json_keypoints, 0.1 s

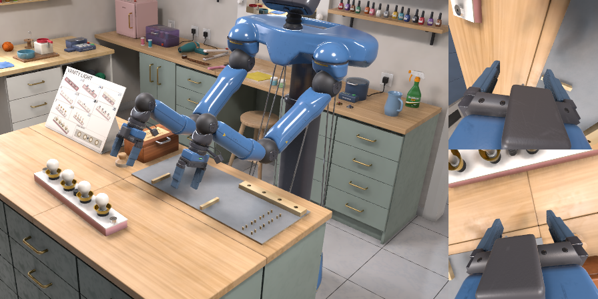R 748 -227 114, 50 -4 -87, -8 -100 0, 94. L 714 70 106, 39 -6 -92, -92 0 -39, 94. Base. Camera 1858 1199 999, -69 -58 -43, -66 75 4
{"right": {"points": [688.0, -222.2, 218.4, 752.1, -170.1, 114.4, 743.3, -283.7, 114.4]}, "left": {"points": [667.7, 78.1, 216.1, 661.8, 70.3, 83.6, 766.8, 70.6, 128.0]}, "base": [0.0, 0.0, 0.000]}

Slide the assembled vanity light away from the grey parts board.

{"done": true}
